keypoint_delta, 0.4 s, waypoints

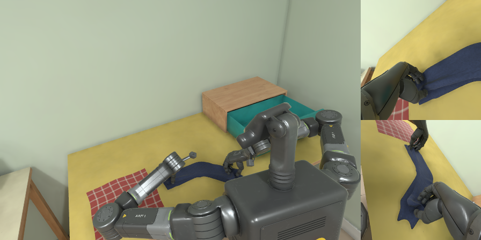R 178 832 782, 0 100 0, -90 0 44, 24, tips 15 27 124, 21 67 126, 4 65 125, -13 64 122, -28 66 110. L -124 832 771, 0 100 1, 50 1 -86, 24, tips 15 -27 125, 21 -67 126, 4 -65 125, -13 -66 122, -28 -68 109. Base. Camera 857, -5 54 84, 100 9 0

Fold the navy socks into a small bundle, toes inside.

R500494500514500494487500507t500491500i500508499m500511500r500512500l500512500 L500494499506500491494500511t500507500i500493500m500491500r501491500l500491500 B500500500
